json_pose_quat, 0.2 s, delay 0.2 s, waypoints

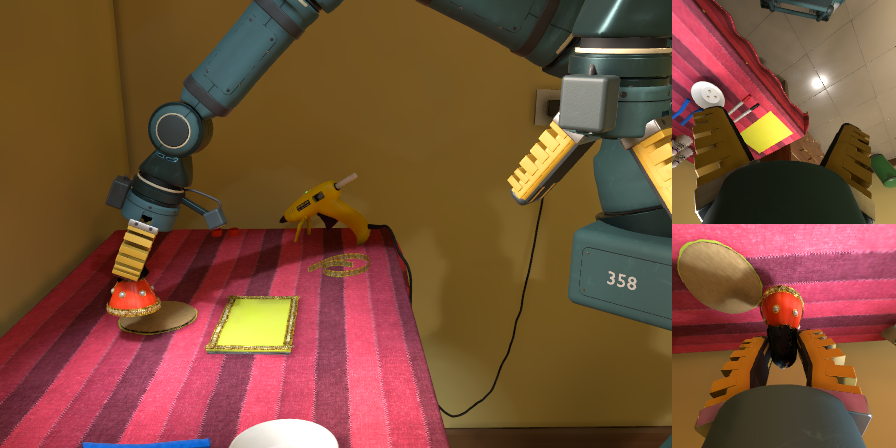R 540 -632 119, 32 -25 -91, 61 79 0, 29. L 464 -30 284, 0 0 -100, 0 100 0, 87. Camera 953 174 423, -68 -68 -28, -71 71 -1
{"right": {"position": [0.540, -0.632, 0.119], "rotation": [0.198, 0.315, 0.926, -0.068], "gripper": 0.029}, "left": {"position": [0.464, -0.030, 0.284], "rotation": [0.000, 0.000, -1.000, 0.000], "gripper": 0.087}}

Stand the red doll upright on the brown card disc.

{"right": {"position": [0.501, -0.664, 0.112], "rotation": [0.196, 0.333, 0.920, -0.071], "gripper": 0.025}}
